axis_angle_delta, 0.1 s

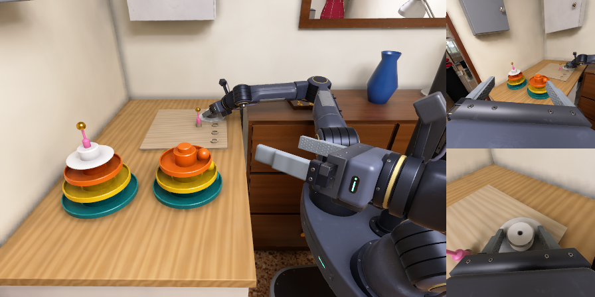R 429 -649 31, 52 -64 -57, -77 -63 0, 72. L 355 177 327, 67 -74 -7, -72 -63 -28, 110. Base. Camera 476 495 526, -7 -85 -52, -100 9 -1

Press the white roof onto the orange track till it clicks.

right position: -0.1 0.0 0.1
left position: 0.0 0.0 0.0
base: 0.0 0.0 0.0
